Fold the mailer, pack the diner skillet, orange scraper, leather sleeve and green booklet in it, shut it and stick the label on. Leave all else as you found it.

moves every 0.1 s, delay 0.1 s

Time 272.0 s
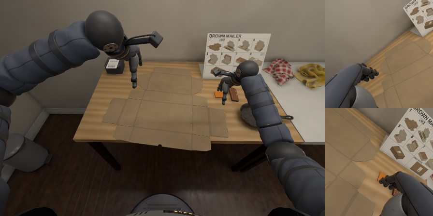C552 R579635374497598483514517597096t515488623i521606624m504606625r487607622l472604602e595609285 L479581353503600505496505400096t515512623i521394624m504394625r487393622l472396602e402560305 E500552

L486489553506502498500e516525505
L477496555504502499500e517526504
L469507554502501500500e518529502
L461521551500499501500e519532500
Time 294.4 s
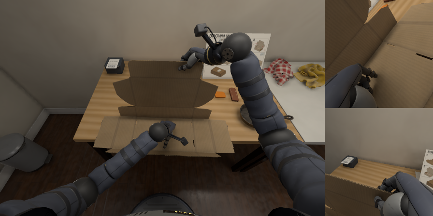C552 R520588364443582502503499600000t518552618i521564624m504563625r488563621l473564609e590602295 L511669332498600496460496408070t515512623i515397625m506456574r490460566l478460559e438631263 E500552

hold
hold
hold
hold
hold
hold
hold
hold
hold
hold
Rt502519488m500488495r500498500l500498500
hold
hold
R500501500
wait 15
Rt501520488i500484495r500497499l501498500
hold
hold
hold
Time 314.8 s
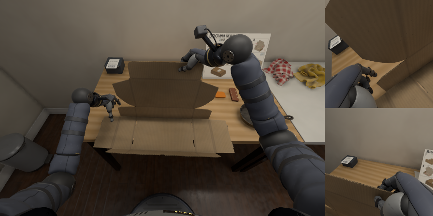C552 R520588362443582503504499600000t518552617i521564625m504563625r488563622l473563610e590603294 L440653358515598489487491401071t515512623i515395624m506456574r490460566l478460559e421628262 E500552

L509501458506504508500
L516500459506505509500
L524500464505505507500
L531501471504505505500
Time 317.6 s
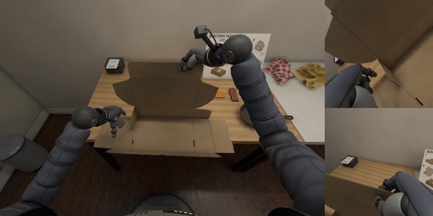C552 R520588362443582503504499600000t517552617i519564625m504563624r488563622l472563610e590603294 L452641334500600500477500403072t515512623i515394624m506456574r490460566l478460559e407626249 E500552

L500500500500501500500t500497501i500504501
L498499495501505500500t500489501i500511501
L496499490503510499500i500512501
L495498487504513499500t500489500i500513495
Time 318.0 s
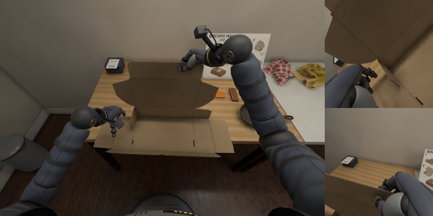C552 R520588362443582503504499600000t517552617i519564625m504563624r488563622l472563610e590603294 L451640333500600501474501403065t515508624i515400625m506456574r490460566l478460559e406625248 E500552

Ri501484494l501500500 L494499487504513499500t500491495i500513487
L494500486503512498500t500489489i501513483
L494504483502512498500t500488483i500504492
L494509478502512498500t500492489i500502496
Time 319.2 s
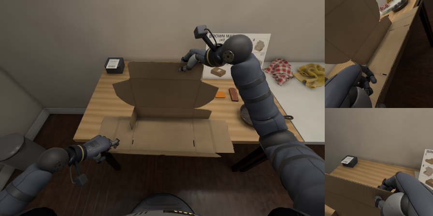C552 R520588362443582503504499600000t518552617i521564625m505563624r487563622l473563610e590603294 L444655305508599511434514427030t516484607i516422607m506456575r490460566l479461559e386606214 E500552

L502520518499501500500
L504505524500505500500
L508489530500510500500
L513481531500513500500
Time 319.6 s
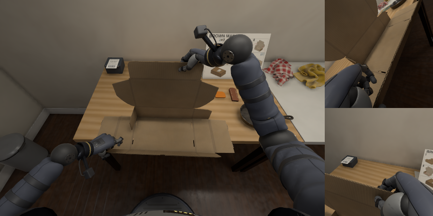C552 R520588362443582503504499600000t518552617i521564625m505563624r487563622l473563610e590603294 L446661312509599510431514429030t516484607i516422607m506456575r490460566l479461559e387611222 E500552

L519480529500515500500
L526483524500515499500
L531485518500515499500
L534489512501515500500
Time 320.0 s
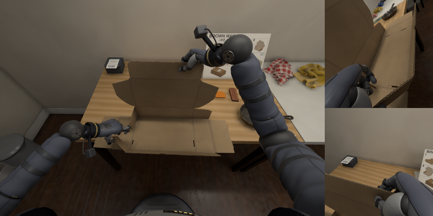C552 R520588362443582503504499600000t518552617i521564625m505563624r487563622l473563610e590603294 L454654324511599508417514446030t516484607i516422607m506456575r490460566l479461559e388613241 E500552

L537492506503514500500e520512526
L539496499509514500500e519512512
L539500492515514501500e515511501
L537504485518514501500e511510491
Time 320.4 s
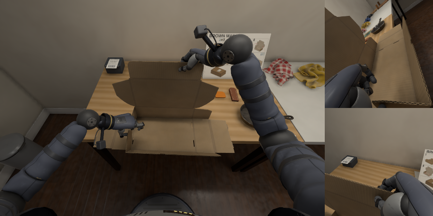C552 R520588362443582503504499600000t518552617i521564625m505563624r487563622l473563610e590603294 L470650327513598512407516466030t516484607i516422607m506456575r490460566l479461559e396617252 E500552

L534508479519514502500
L528512475516514503500
L523515472512513503500
L517516473507510503500
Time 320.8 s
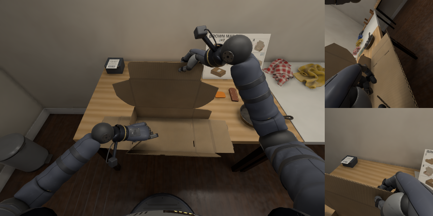C552 R520588362443582503504499600000t518552617i521564625m505563624r487563622l473563610e590603294 L484653320514593534402518492030t516484607i516422607m506456575r490460566l479461559e399621248 E500552

L510513479502507502500
L499501499500500500500
L490490520499493497500
L483485528493489496500
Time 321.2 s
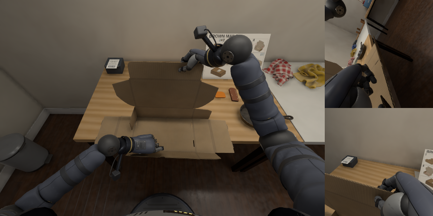C552 R520588362443582503504499600000t518552617i521564625m505563624r487563622l473563610e590603294 L488657313515591539401515502030t516484607i516422607m506456575r490460566l479461559e400622244 E500552

L478486527487488497500
L474488524485488497500e497495514
L472491521484488498500
L472495516484488499500
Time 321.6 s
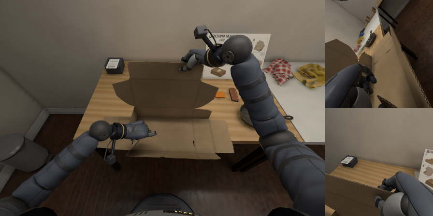C552 R520588362443582503504499600000t518552617i521564625m505563624r487563622l473563610e590603294 L479652324514595527403519482030t516484607i516422607m506456575r490460566l479461559e398620250 E500552

L472497511485489499500
L474500506489490499500
L477500502494492500500
L485490494497495501500
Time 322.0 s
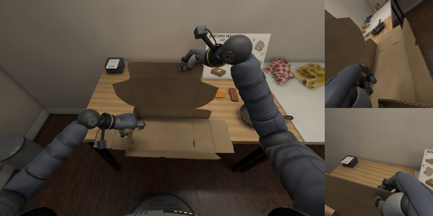C552 R520588362443582503504499600000t518552617i521564625m505563624r487563622l473563610e590603294 L467650328513599508409515463030t516484607i516422607m506456575r490460566l479461559e395617252 E500552

Rr501495499l501499500 L493478488
L496474485500499500500
L492475485499498499500t499504504i499496505
L474484487496489495500t499508512i499489517e481485475
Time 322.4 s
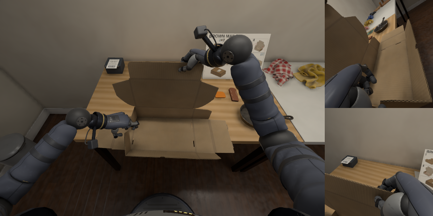C552 R520588362443582503504499600000t518552617i521564625m505563624r488563622l473563610e590603294 L462643323513599506410514458030t516484607i516422607m506456575r490460566l479461559e389613249 E500552

L454495488492480491500t499516517i499480517e477480457
L444500488490476489500t497523511i501479508e478476450
L443501489490475489500t502519504e485478451
L445505489490476488500t502510500i501493499e495485453
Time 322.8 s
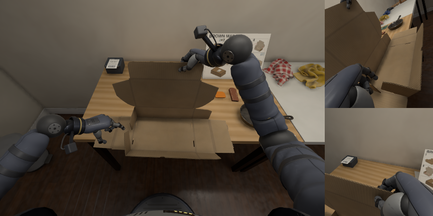C552 R520588362443582503504499600000t518552617i521563625m505563624r488562622l473563610e590603294 L446638318523597501426518435057t514501624i515401625m506456575r490460566l479461559e380604233 E500552

L447510490491477486500t501504499
L451517491492479484500
L455525491493480482500
L459533491494481479500
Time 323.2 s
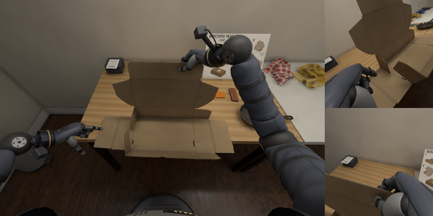C552 R520588362443582503504499600000t518552617i521563625m505563624r488562622l473563610e590603294 L424642313543590500457521412071t515511623i516394624m506456575r490460566l479461559e381601215 E500552

L463538491495482478500t500501500
L465540492496483478500
L468538493496485479500
L481524496497491487500
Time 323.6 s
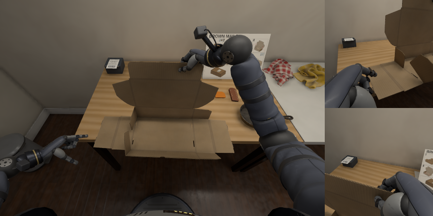C552 R520588362443582503504499600000t518552617i521563625m505563624r488562622l473563610e590603294 L407656309569571510490522403073t515513623i516394624m506456575r490460566l479461559e393612209 E500552

L494508499499497496500
hold
hold
hold
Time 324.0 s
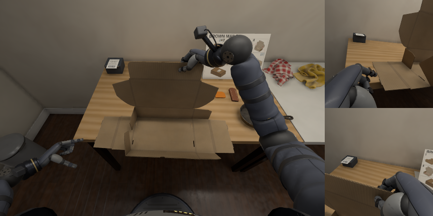C552 R520588362443582503504499600000t518552617i521563625m505563624r488562622l473563610e590603294 L403662308577563514501521402073t515513623i516394624m506456575r490460566l479461559e396615210 E500552

hold
hold
Rt502523483r501494498l499499500
L500500500
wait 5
Rm500486493r500495498l501500500
hold
hold
Rl500498499
hold
hold
Rl500501500
hold
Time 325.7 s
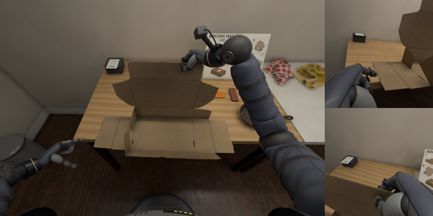C552 R520588362443582503504499600000t518552617i521563625m504563624r488562622l473563610e590603294 L403662308576563514501521402073t515513623i516394624m506456575r490460566l479461559e396615210 E500552

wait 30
Li501500500m500500507r500501502
Li503500500m499491528r500502517l501503509
Li505500500m498464546r498481546l499494533
Lm498441540r496445552l495465547
Lm499447520r498441535l490438533
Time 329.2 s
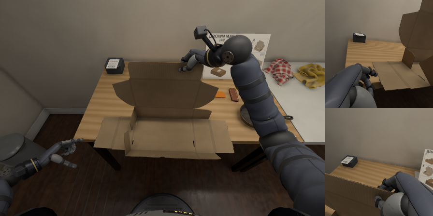C552 R520588362443582503504499600000t518552617i521563625m504563624r488562622l473563610e590603294 L403662308576563514501521402077t515513623i519394624m505447605r490461588l480464573e396615210 E500552

Lm499475503r500457509l493446511
Lm500490499r501482498l497467494
Lm500496500r500489498l501488495
Ll501494497
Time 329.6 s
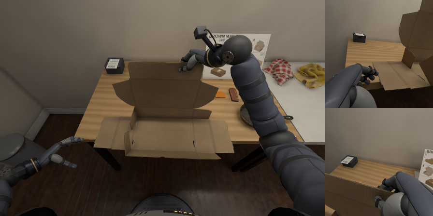C552 R520588362443582503504499600000t518552617i521563625m504563624r488562622l473563610e590603294 L403662308576563514501521402096t515513623i521394624m504397625r488400623l471402605e396615210 E500552

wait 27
Rt502523484r500494498l499500500
hold
hold
hold
hold
hold
hold
hold
hold
hold
hold
hold
hold
Rl501499500
L499511501500500496500
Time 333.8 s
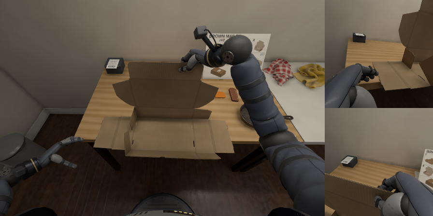C552 R520588362443582503504499600000t518552617i521563625m504563624r487562622l472564610e590603294 L403662308576563514501521402096t515513623i521394624m504393625r488394621l472396602e396615210 E500552

L498530501500502488500
L498541501500503485500
L499541502500502491500
L504535501500501497500
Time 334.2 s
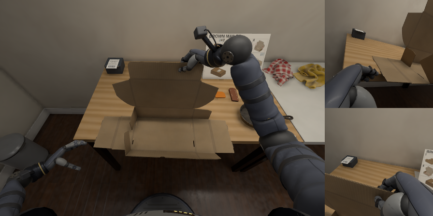C552 R520588362443582503504499600000t518552617i521563625m504563624r487562622l473563610e590603294 L402674308586550512502521402096t515513623i521394624m504393625r488394621l472396602e399620221 E500552

L512525499
L520515498
L528506499
L529498499
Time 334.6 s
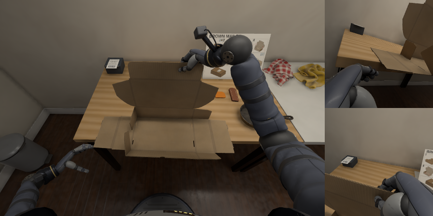C552 R520588362443582503504499600000t518552617i521563625m504563624r487562622l473563610e590603294 L409684308587549511501521402096t515513623i521394624m504393625r488394621l472396602e404624228 E500552

L521490499500500502500e504499478
L511481499500500503500
L505472500500500505500
L503466500501500507500i500500501
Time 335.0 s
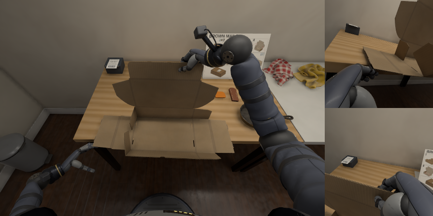C552 R520588362443582503504499600000t518552617i521563625m504563624r487562622l473563610e590603294 L417678308585552511500521402096t515513623i521394624m504393625r488394621l472396602e406624219 E500552

L504461500503501510500
L509457502504503511500i501500500
L515455504503506510500
L522456506502508509500e476480495
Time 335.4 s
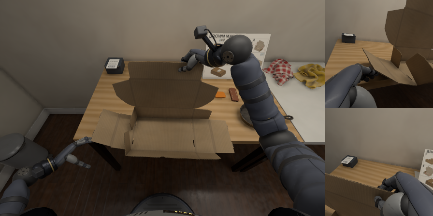C552 R520588362443582503504499600000t518552617i521563625m504563624r487562622l473563610e590603294 L419661308576564511494524403096t515513623i521395624m504393625r488394621l472396602e401618208 E500552

L527458508501508509500e475480502
L531461509502509510500e476482508
Rr501493497l499500500 L535464510503509510500i501500500e478485515
L540470510503508511500i501501500
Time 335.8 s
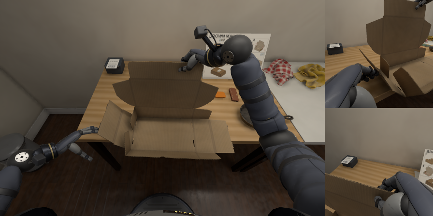C552 R520588362443582503504499600000t518552617i521563625m504563624r487562622l473563610e590603294 L431643311566575503477524406096t515513623i521396624m504393625r488394621l472396602e391609208 E500552

L545480507505505511500i501502501
L548489503508502511500i501504501
Rt502523485r501494498l501499500 L547494499511500511500i500504501e516518503
L543499496513497512500e533529491
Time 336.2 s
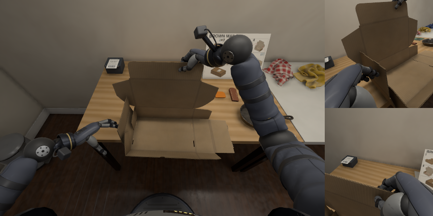C552 R520588362443582503504499600000t518552617i521563625m504562624r488562621l472563610e590603294 L450636313553585507467528410096t515513623i521399625m504393625r488394621l472396602e385607215 E500552

L537507492516492514500i500504501e552534472
L532513488519488514500i500505502e570530454
L528519486520486514500i501505502e583519443
L523523487518487513500i502503501e581504446
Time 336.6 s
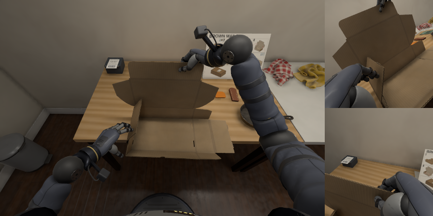C552 R520588362443582503504499600000t518552617i521563625m504562624r488562621l473563610e590603294 L465639311533588535473544414096t515513623i519401626m504393625r488394621l472396602e407620204 E500552

L518528491514491510500i502502500
L512526499509495507500t500499500i502502500m500501500
L505516511502499504500
L501506521497501503500t500498501i501506502m500503500r500502500l500501501
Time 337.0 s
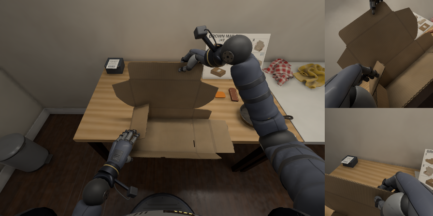C552 R520588362443582503504499600000t518552617i521563625m504562624r488562621l473563610e590603294 L471648310517582554477557421096t515512623i521401626m504394625r488394621l472396602e434621188 E500552

L500502526495501502500i501506502m500502500
L502501525494501502500i500505501e497517533
L502500524493501502500t499497501i500503500e492516535
L501500520494500502500i500500499e492512531
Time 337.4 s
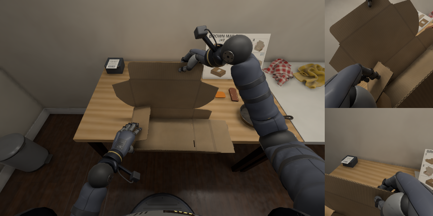C552 R520588362443582503504499600000t518552617i521563625m504562624r488562621l473563610e590603294 L472648320515586548474551418096t515512623i522406627m504396625r488396622l472397603e435627200 E500552

L501500512t499496501i500498500
L501501505496500502500t500497501r500505500l500503502
L502503503491502503500t500493502i500499500m500502500r500508500l500506503e490505520
L502504504487503504500t500492502e483506531
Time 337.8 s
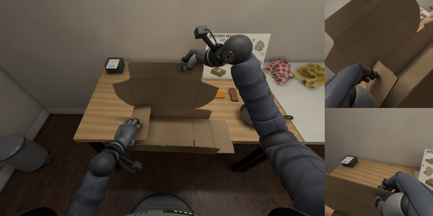C552 R520588362443582503504499600000t518552617i521563625m504562624r488562621l473563610e590603294 L472648324513590542473544414096t515512623i521404627m504396625r488399622l472399604e433631209 E500552

L501505505485503505500r500503500e489507535
L501505504485503505500e496506533
L501504500487505505500t500498500i500497499r500497500l500498499
L499502494490507504500t500502500i500494499m500499500r500494500l500496498
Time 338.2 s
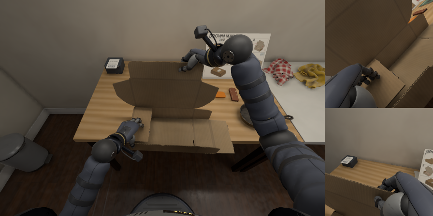C552 R520588362443582503504499600000t518552617i521563625m504562624r488562621l473563610e590603294 L472650324507598520465521409091t515506625i521403626m504397625r488403622l472402606e427634224 E500552

L497501487493509503500t500504499i500493499m500499500r500493500l500495498
L494502484496513502500r500495500
L490503487497520501500l500498499
L487502491498526500500
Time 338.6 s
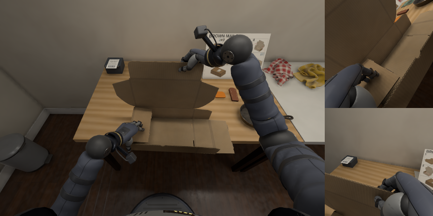C552 R520588362443582503504499600000t518552617i521563625m504562624r488562621l473563610e590603294 L471650319506599513451515414096t515510624i521398625m503393625r488396622l472398604e420632226 E500552

L485501494499528500500m501504501
L486502499499529499500t500499501i500499500m501507501r500502500l500501500e457476522
L491502508499530499500e470480533
L495502517499530500500t500493501i500505500m500509501r500506500l501504502e483486543
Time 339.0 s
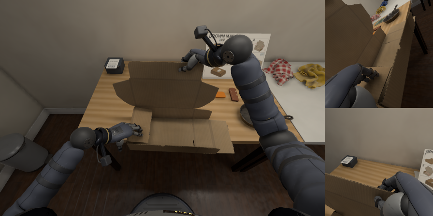C552 R520588362443582503504499600000t518552617i521563625m504562624r488562621l473563610e590603294 L465650317511599509420514442096t515510624i521397625m504395625r488396622l472398604e400623234 E500552

L498502524499529500500t500491500i500510500m500511500r500510500l501506503e496491548
L501503531499527500500t500495500i500504500m500505500r500505500
L505503539499526501500t499496500i500503500m499505500r500505500l500505502
L508503540500523501500t499495500i500504500m499506501r500505500l500507503
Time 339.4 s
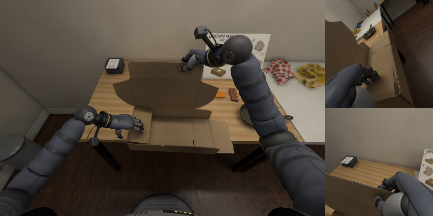C552 R520588362443582503504499600000t518552617i521563625m504562624r488562621l473563610e590603294 L465651328513599503403513481082t515502624i521405626m505404625r488405622l473404606e397618254 E500552

L508504531500517502500t500495500i500509500
L506506519500510503500t500496500i500504500m500505500r500505500
L503508509500504504500t500496500i500504500m500505500r500504500
L501509502500501504500t500497500i500501500m500501500l500501500
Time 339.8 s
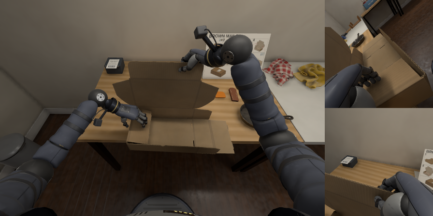C552 R520588362443582503504499600000t518552617i521563625m504562624r488562621l473563610e590603294 L468653339509600500401509504070t515496624i521412626m504410625r488411622l473410609e406615274 E500552

L502509501500500504500t501487500i500506500m500503500
L502510501500499504500t501478499i500511500m500506500r500505500l500504500
L501510501499499505500t501479498i500511499
L500510500498500506500t500488498i500510499m500507499r500504500l500504500
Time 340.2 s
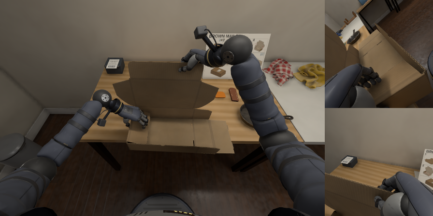C552 R520588362443582503504499600000t518552617i521563625m504562624r488562621l473563610e590603294 L468656340504600500400504504054t515485625i521417626m504415625r488415622l473414609e407616275 E500552

L501511500498500507500t501488498i500510499m500507499r500508500l500507500
L502511500497500507500t501486497i500510499m500507499l500507500
L501511501497499507500t501485498m500504500
L501511500496499507500t501481497i499509499m500505500r500505500l500505500
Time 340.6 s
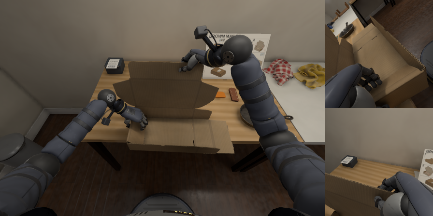C552 R520588362443582503504499600000t518552617i521563625m504562624r488562621l473563610e590603294 L467660340492600495400492504040t516480623i521427624m504423624r488424622l473422609e410615278 E500552

L500511500495499507500t501480496i499508499m500505500r500505500l500505500
L499511500495500507500t502479495i500507499m500506499r500506500l500505500
L500509501496500506500t502479494i500507499m500506499r500505500l500505500
L501507500497499504500t502480494i500507499m500505499r500504500l500504500
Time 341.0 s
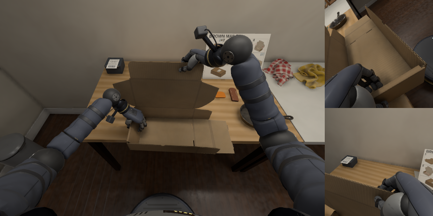C552 R520588362443582503504499600000t518552617i521563625m504562624r488562621l473563610e590603294 L466663340483598489402483504027t516473623i521433623m504429624r488429622l473427609e412614281 E500552

Lt501480494i500507499m500504500r500503500l500503500
Lt501479494i500508499m500504500r500503499l500502500
Rt502523484m501486494r500495498l502499500 Lt501477493i500509499m500505500r500504499l500502500
Lt502475492i499510498m500505499l500502500
Lt502473491m500506499l500502500
Rl499500500 Lt502472490i499510497m500506498
L500506499499500501500t502471489i500511497
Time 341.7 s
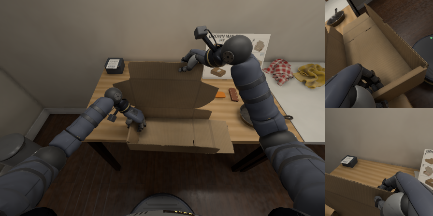C552 R520588362443582503504499600000t518552617i521563625m505562624r488562621l474563610e590603294 L466663340481597488402481504024t516473623i521435624m504432624r488433621l472433609e413613283 E500552

Lt502470489
L500506499t502469488i500512497m500507498r500503499
L499506499
Rl501499500 Lt503468487i499513496m500508497
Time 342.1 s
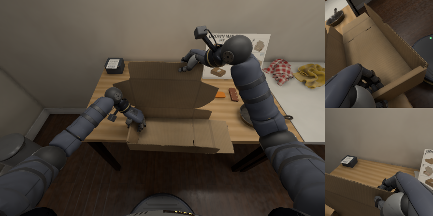C552 R520588362443582503504499600000t518552617i521563625m505563624r488562621l473563610e590603294 L465663340480597487402481504024t516472623i521435624m504432624r488433621l472433609e413613283 E500552

L499506499t503467487
hold
L499506500
L499506500
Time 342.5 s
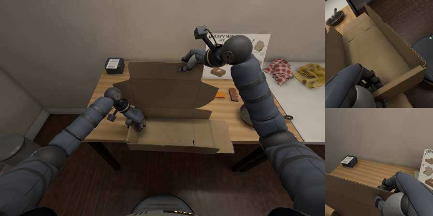C552 R520588362443582503504499600000t518552617i521563625m505563624r488562621l474563610e590603294 L465663340480597487402481504022t516471623i520436624m504432624r487433621l472433609e412613283 E500552

L499506499
L499506499
L499506500t502471487i500514496m501509497r501504499
Rl499499500 L498506500
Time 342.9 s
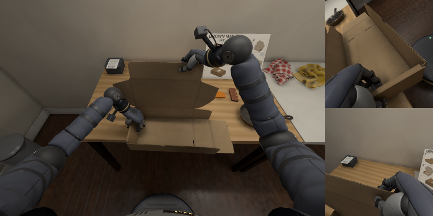C552 R520588362443582503504499600000t518552617i521563625m505563624r488562621l474563610e590603294 L464663340480597487402481504020t516469623i520436624m504433624r487433621l472433609e412613283 E500552

hold
L498505499
hold
L499505499t502471488i499516495m500511496r500504499l500504500
